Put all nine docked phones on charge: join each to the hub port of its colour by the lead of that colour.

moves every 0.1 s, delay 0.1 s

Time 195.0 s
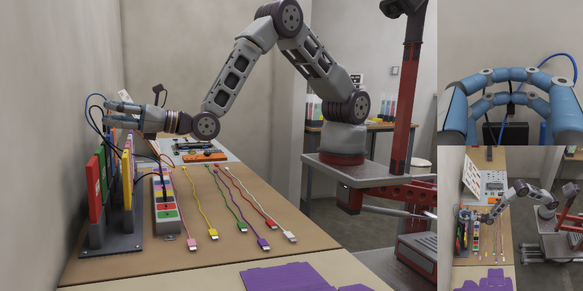C512 R429518437405481477477500597000t518494631i518505632m482508630r482493630e540459485

R500508501
R501507495
R501502490
R502500488
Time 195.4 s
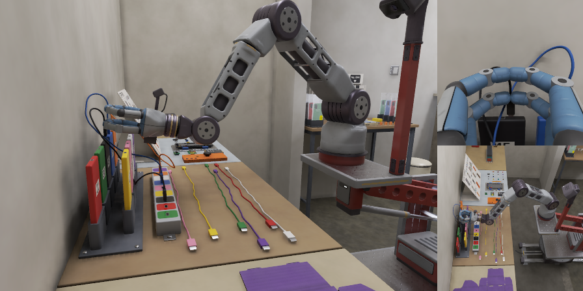C512 R429521436405481477477500597000t518494631i518505632m482508630r482493630e540461483

R503500489
R502500495
R500500501
R499500504
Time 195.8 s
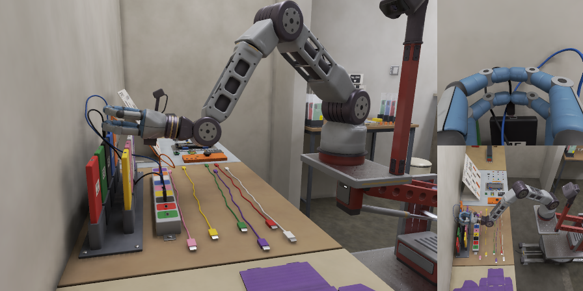C512 R429521433405481477477500597000t518494631i518505632m482508630r482493630e540461482

hold
hold
hold
R501499500
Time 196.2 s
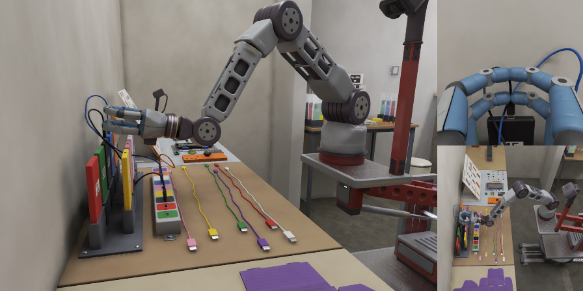C512 R429521434405481477477500597000t518494631i518505632m482508630r482493630e540461482

R502499500
hold
hold
R499502500
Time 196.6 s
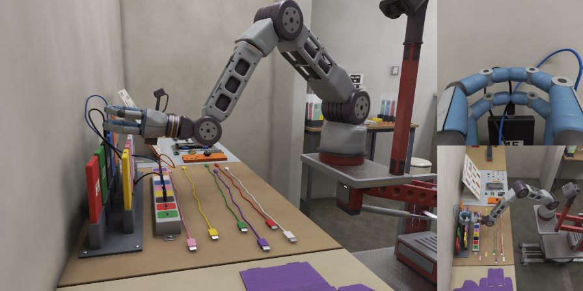C512 R430520434405481477477500597000t518494631i518505632m482508630r482493630e540461482

R499503499
R499503499
R500503500
hold
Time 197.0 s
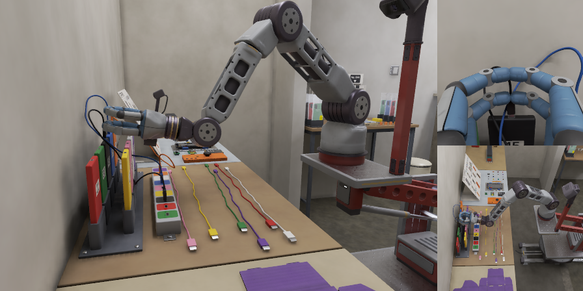C512 R429521433405481477477500597000t518494631i518505632m482508630r482493630e540462482

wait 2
R500503500
R499504500
R499505500
R499507500
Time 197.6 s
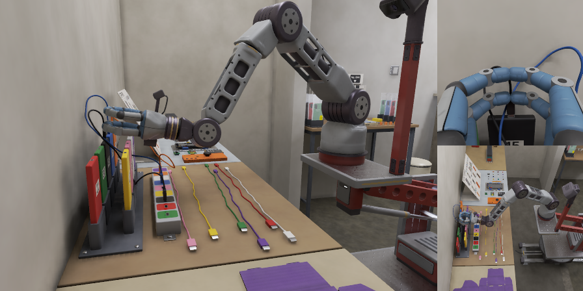C512 R429521433405481477477500597000t518494631i518505632m482508630r482493630e540462482

R500509500
R500511500
R500512500
R500511500
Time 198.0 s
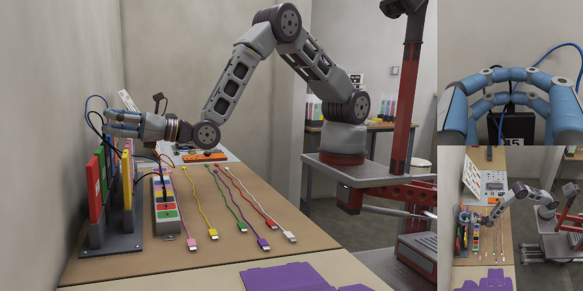C512 R429523433405480477477500597000t518494631i518505632m482508630r482493631e539463482

R501513500
R501515500m500486491
R500517500
R500519500
